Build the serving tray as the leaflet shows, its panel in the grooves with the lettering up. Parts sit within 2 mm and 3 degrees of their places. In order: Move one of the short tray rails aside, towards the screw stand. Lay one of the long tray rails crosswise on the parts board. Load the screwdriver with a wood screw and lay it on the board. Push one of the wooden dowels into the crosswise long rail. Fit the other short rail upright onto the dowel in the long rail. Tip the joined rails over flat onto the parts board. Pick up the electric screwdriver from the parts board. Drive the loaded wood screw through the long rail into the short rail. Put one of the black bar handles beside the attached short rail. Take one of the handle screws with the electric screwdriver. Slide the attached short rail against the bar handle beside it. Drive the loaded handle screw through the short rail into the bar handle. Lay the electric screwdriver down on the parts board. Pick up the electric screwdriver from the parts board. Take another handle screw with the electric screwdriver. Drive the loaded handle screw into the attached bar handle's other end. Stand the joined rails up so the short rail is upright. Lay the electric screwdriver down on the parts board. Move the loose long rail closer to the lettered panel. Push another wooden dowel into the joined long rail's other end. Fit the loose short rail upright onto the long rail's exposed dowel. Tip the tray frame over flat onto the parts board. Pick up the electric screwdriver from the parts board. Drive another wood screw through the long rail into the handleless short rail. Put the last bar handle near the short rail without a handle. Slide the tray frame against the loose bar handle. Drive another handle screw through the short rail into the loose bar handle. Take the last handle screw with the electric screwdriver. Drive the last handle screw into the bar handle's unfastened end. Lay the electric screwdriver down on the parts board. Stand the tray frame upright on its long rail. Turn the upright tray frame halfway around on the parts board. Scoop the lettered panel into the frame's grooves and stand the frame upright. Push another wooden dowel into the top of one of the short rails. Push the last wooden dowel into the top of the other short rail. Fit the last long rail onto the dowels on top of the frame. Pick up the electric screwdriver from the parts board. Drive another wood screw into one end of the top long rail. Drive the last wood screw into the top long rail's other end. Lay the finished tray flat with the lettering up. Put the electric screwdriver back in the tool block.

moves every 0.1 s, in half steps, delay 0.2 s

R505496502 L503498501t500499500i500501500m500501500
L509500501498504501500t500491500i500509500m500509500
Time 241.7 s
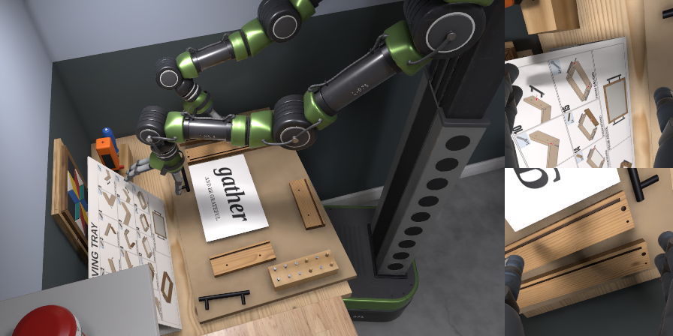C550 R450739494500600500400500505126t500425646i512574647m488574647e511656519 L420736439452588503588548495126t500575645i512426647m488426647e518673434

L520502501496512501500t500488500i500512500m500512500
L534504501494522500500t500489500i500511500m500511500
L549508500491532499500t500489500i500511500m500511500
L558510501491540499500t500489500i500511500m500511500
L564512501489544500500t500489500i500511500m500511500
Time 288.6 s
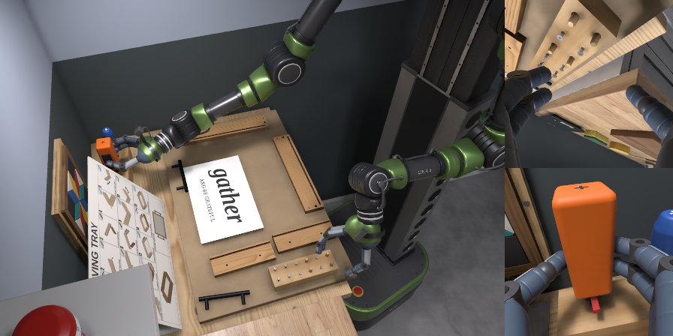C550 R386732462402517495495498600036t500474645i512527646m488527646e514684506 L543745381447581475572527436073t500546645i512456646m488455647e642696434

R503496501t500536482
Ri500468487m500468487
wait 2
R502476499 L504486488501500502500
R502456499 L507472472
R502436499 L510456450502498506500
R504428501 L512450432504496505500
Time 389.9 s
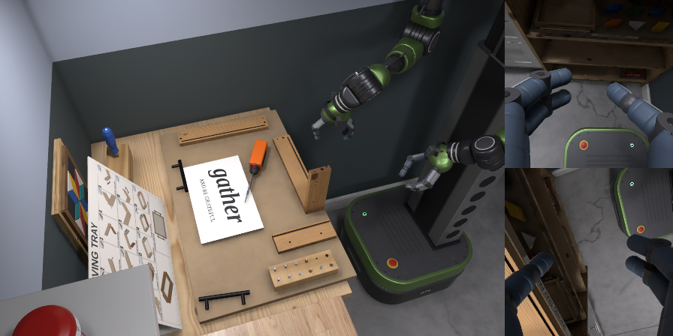C550 R549749496502600509600498503072t500455646i512544646m488544646e625698554 L605758456424562480475501597034t500526645i512475646m488475646e721674468

R371482489482518502500 L383470480489490546500
R371482491483516500500 L374466479488488545500
R371482491483516500500 L371462478487486541500
R371482489481516500500 L368460475486484539500
R373482488481518500500 L369460472486482537500
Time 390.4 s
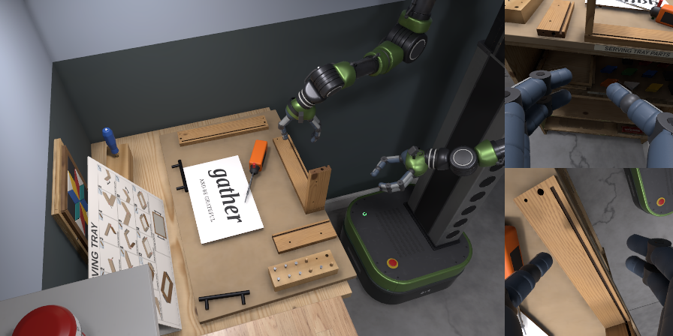C550 R522746493503600496600497491072t500455646i512544646m488544646e609695543 L581751451410533470469500595034t500526645i512475646m488475646e708685453

R381482489484516502500 L374464468486482537500
R393484492485514501500 L385468469485482535500
R415486494488512502500 L407474472487484528500
R437488495490510501500 L431480478488486521500
R464492496 L461488486492492513500
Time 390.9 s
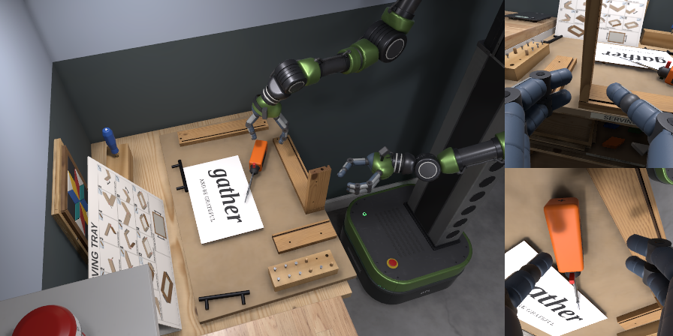C550 R497743490502599484598495480072t500455646i512544646m488544646e590687537 L554744444410505456456500590034t500526645i512475646m488475646e686694451

R483494500
L497496499
hold
hold
hold
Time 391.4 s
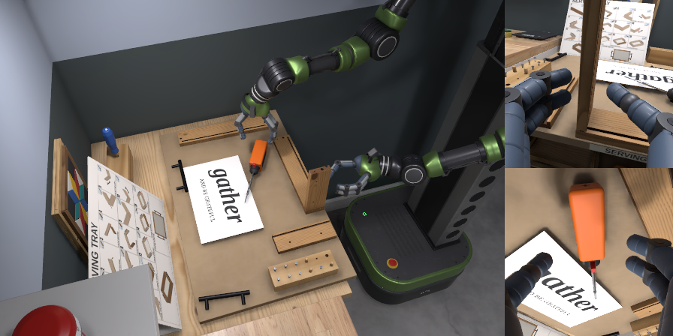C550 R493742490501598482597495478072t500455646i512544646m488544646e587685536 L550742443411500454454500589034t500526645i512475646m488475646e681696452

hold
hold
R504498501
L503498503
hold
hold
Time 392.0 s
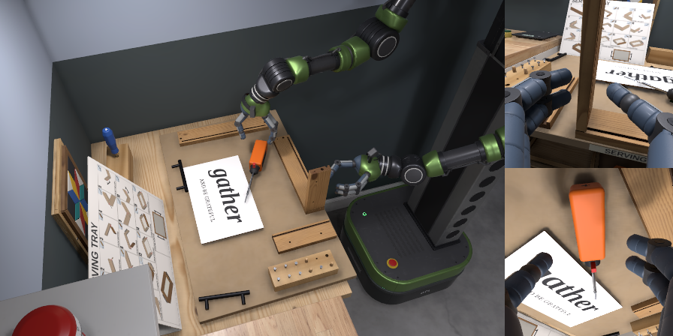C550 R493742490501598482598495478072t500455646i512544646m488544646e587685536 L550742443411500454454500589034t500526645i512475646m488475646e681696452

hold
L489498493t500497500i500503500m500503500
L473498484t500492498i500506499m500506499
L460496478503500501500t500498500i500502500m500502500
L457496475t500490497i500507498m500507498
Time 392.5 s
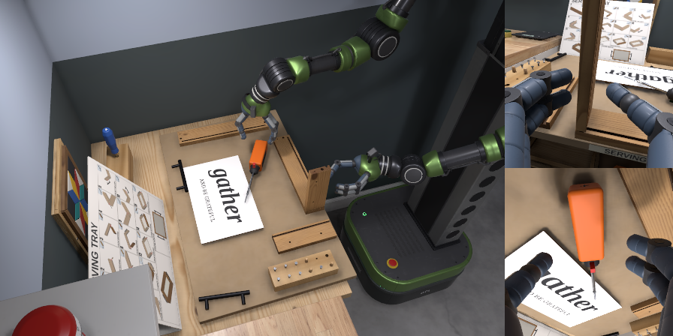C550 R494742490501598482598495478072t500455646i512544646m488544646e587685536 L549742442411500454454500589029t500524645i512478646m488477646e679696452

L461496480t500502501i500499501m500499501
L469498484
L480498490
hold
hold
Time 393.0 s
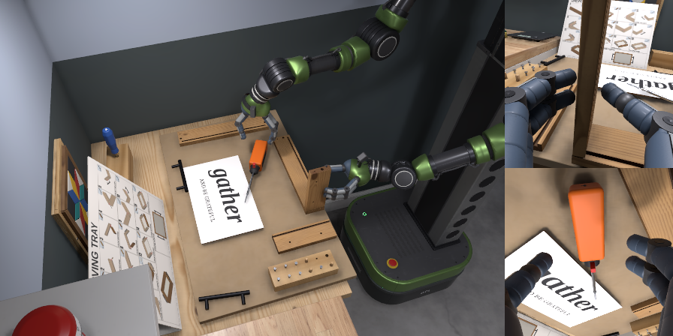C550 R493742490501598482597495478072t500455646i512544646m488544646e587685536 L541742438411500454454499589027t500522645i512479647m488479647e672697453

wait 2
Lt500496500i500505500m500505500
hold
Lt500496500i500505500m500505500
Lt500496500i500506500m500506500
Lt500496500i500505500m500505500
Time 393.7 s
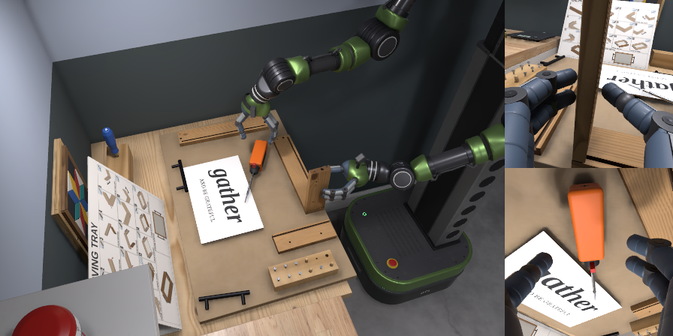C550 R494742490501598482598495478072t500455646i512544646m488544646e587686536 L540742437411500454454499589021t500520645i512482647m488482647e672697453

Lt500496500i500506500m500506500
Lt500496500i500501499m500501499
Lt500494498i500506498m500506498
Lt500480490i500517492m500517492
Lt500468480i500528486m500528486
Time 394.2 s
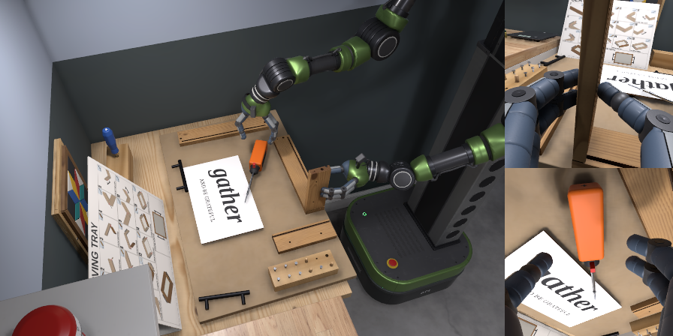C550 R494742489501598482598495478072t500455646i512544646m488544646e587686536 L540742437411500454454499589013t500516646i512486647m488486647e672697453

Lt500466477i500530483m500530483
Lt500467479m500530484
Lt500468479i500530484
hold
hold
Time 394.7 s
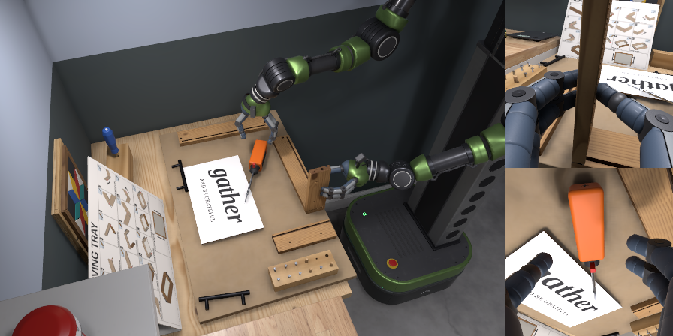C550 R494742490501598482598495478072t500455646i512544646m488544646e587686536 L540742437411500454454499589009t500513644i512487646m488487646e672697453

hold
L498496501501500496500
L491494499503500490500
L484490497505500483500
L479488495506500476500
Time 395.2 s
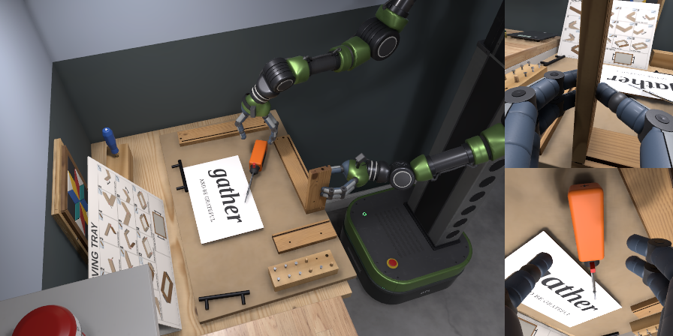C550 R494742490501598482598495478072t500455646i512544646m488544646e587685536 L540742437411502454454500589009t500513644i512487646m488487646e672697453

L475488494507500472500
L472488493509500471500
L472488493509500471500
L472488493509500471500
L471490491508500469500
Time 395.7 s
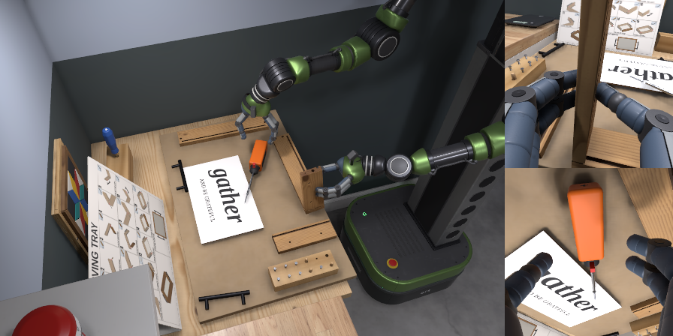C550 R494742489501598482598495478072t500455646i512544646m488544646e587685536 L535740436413519455455503589009t500513644i512487646m488487646e672697453

L471492489508500468500
L471494489509498467500
L471494489509498467500
L471496489509498467500
L471498489509498467500
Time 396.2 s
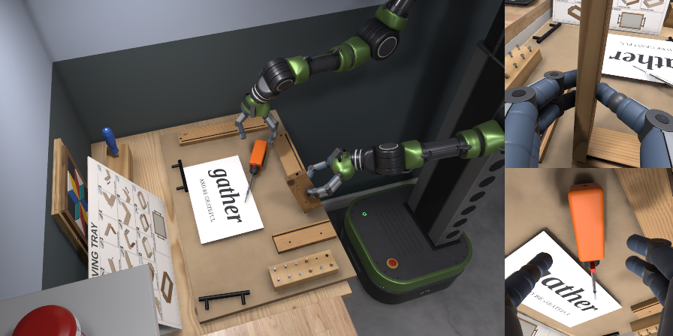C550 R493742490501598482597495478072t500455646i512544646m488544646e587686536 L529739435419540457456507590009t500513644i512487646m488487646e665698452

L471500489509498467500
L471502489509500467500
L471502489508500468500
L471504491508500469500
L469506492510500469500t500469480i500530483m500530483
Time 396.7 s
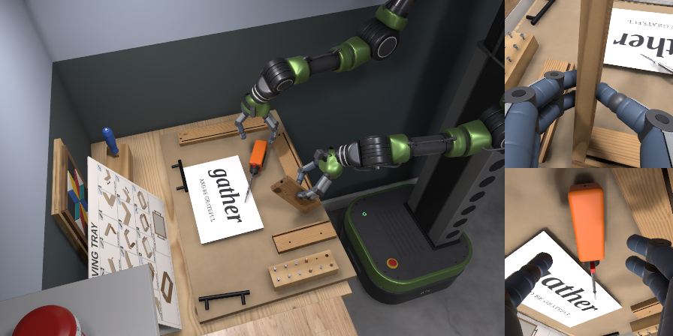C550 R493742490501598482597495478072t500455646i512544646m488544646e587686536 L522740432431560460458511590009t500513644i512487646m488487646e653698451

L469508492510500469500
L472508493509500467500
L472510493509500467500
L474512492509500467500
L474514492509500467500
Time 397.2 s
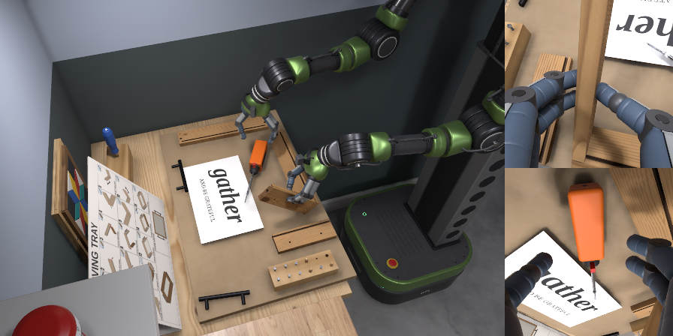C550 R493742489501598482598495478072t500455646i512544646m488544646e587686536 L516743430446576464461514591009t500513643i512487646m488487646e637695448

L475514494508500468500
L475516494508500469500
L480516497510500469500
L489518498510500469500
L508518504510500469500
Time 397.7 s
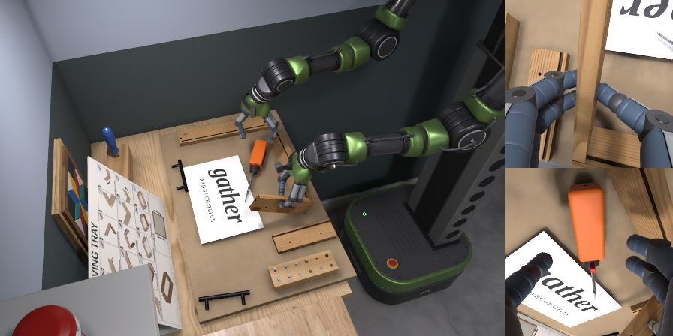C550 R493742490501598482598495478072t500455646i512544646m488544646e587686536 L511747429465589470464517592009t500513644i512487646m488487646e620689445

L524520508508500469500
L539520514508500469500
L546520515508500469500
L541520515507500472500
L532520512508502476500
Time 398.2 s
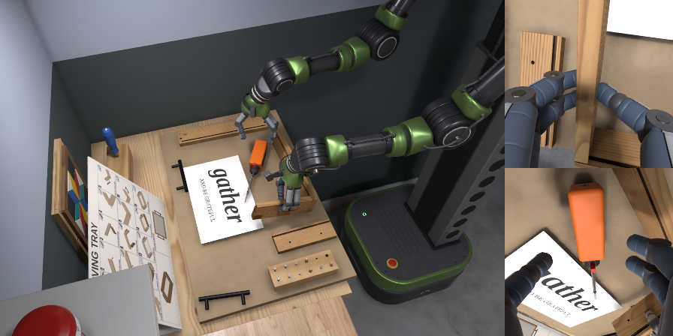C550 R493742490501598482597495478072t500455646i512544646m488544646e587686536 L514751430486596476468519593009t500513644i512487646m488488646e612684443

L517516507507502478500
L507512502506502481500
L502510499504502486500
L498506501502502489500
hold
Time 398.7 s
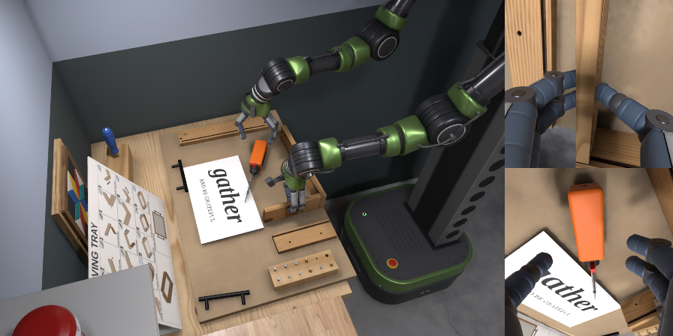C550 R493742490501598482597495478072t500455646i512544646m488544646e587686536 L519756432502598481471519594009t500514644i512487646m488488646e606680442

hold
hold
L503496501500500500500
hold
hold
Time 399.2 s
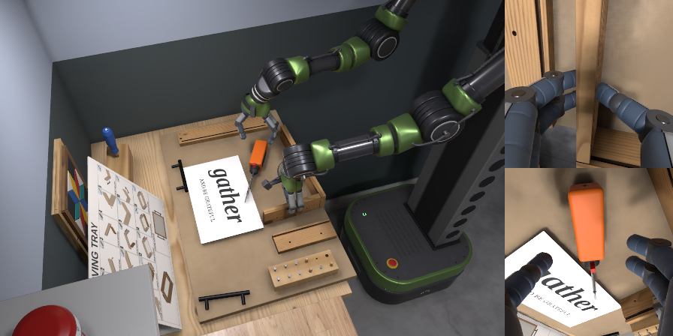C550 R493742490501598482598495478072t500455646i512544646m488544646e587686536 L518756432506598481472519594009t500513643i512487646m488488646e603678441

hold
Lt500468479i500530484m500528485
Ri500499500m500499500
R500498500t500507500i500495500m500495500
Rt500502500i500498500m500498500
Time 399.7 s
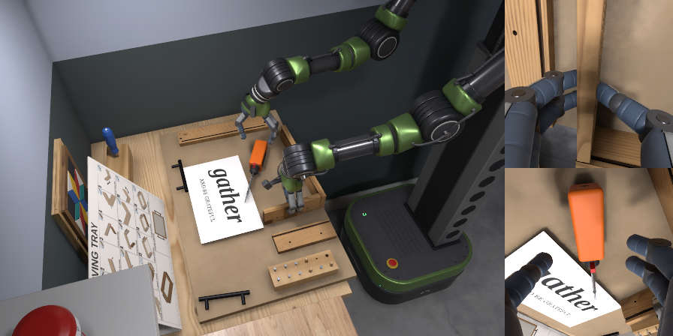C550 R493742490501598482597495478072t500455646i512544646m488544646e587686536 L518756432506598481472520594009t500513643i512487646m488488646e603678441

Rt500509499i500492500m500493500
Rt500498500i500501500m500501500
Rt500498500i500501500m500501500 Lt500469481m500530484
hold
hold
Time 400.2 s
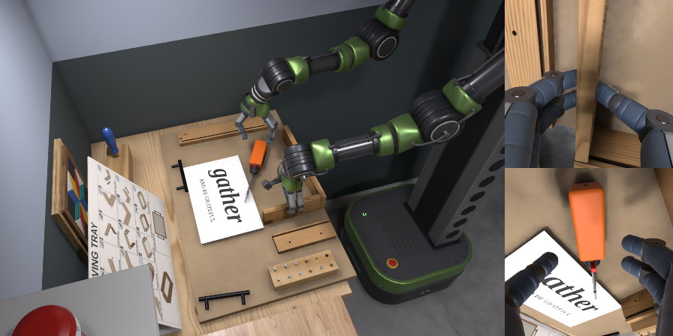C550 R493742489501598482597495478063t500460645i512540646m488540647e587686536 L518756432506598481472520594009t500513643i512487646m488487646e603678441

hold
hold
hold
R501514497t500501500i500499500m500499500
R502532495t500511499i500492500m500492500
